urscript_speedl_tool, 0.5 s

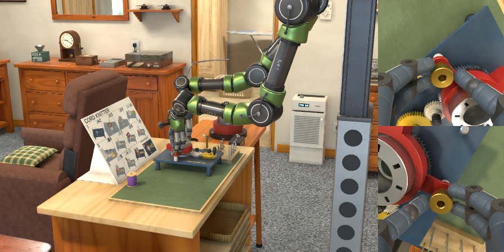R -15 677 2166, 2 99 -11, -19 11 97, 20, tips 0 -21 146, 12 16 147, -12 16 147. L -65 677 2022, -4 99 10, -43 -11 90, 23, tips 0 24 146, 12 -16 147, -12 -16 147. Base. Camera 795, 0 28 96, 100 1 0

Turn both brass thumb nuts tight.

speedl(in_tool([0.001, 0.000, 0.001, 0.01, 0.13, 1.10]), a=5) # right
rq_move(249) # right
set_thumb([0.000, 0.014, -0.008]) # right
set_index([0.000, -0.009, -0.006]) # right
set_middle([0.000, -0.009, -0.007]) # right
speedl(in_tool([-0.001, 0.000, 0.002, 0.01, -0.13, 1.08]), a=5) # left
rq_move(248) # left
set_thumb([0.000, -0.020, -0.005]) # left
set_index([0.000, 0.011, -0.003]) # left
set_middle([0.000, 0.011, -0.006]) # left
set_base([0.000, 0.000, 0.000])
